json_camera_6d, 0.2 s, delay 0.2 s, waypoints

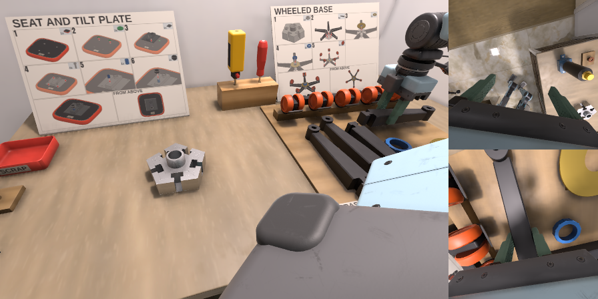R 445 -94 592, 0 76 65, 16 64 -75, 36. L -437 117 -4, 0 76 65, 21 -64 74, 110. Base. Head -52 40. Camera 361, 0 -76 -65
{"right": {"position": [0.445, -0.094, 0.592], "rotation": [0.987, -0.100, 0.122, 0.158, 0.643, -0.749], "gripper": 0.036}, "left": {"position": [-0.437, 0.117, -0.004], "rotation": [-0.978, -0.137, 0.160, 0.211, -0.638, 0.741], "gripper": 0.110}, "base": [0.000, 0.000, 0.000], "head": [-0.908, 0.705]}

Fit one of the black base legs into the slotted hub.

{"right": {"position": [0.375, -0.141, 0.539], "rotation": [0.957, -0.187, 0.223, 0.291, 0.624, -0.725], "gripper": 0.027}, "left": {"position": [-0.437, 0.117, -0.004], "rotation": [-0.977, -0.140, 0.163, 0.215, -0.637, 0.740], "gripper": 0.110}, "base": [0.000, 0.000, 0.000], "head": [-0.906, 0.700]}
